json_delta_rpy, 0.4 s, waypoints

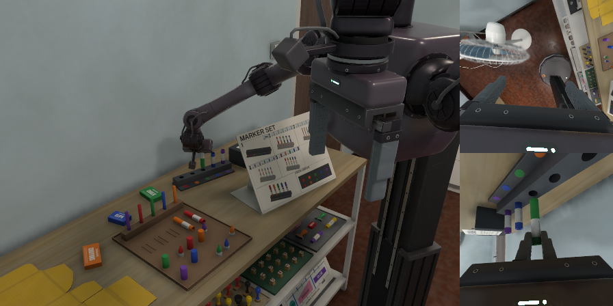R 284 -728 931, -35 -72 -60, 90 -43 0, 17. L 396 344 1416, 0 0 -100, 0 -100 0, 110. Base. Camera 670 701 1647, -30 -84 -44, -94 34 -1

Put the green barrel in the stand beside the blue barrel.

{"right": {"position": {"x": 0.6, "y": 3.0, "z": -10.9}, "grip": 0.00}, "left": {"position": {"x": 0.4, "y": 0.2, "z": -0.2}, "rotation": {"roll": 0.0, "pitch": 0.1, "yaw": 0.0}}, "base": {"forward": 0.1, "left": -0.1, "turn_left": 0.0}}
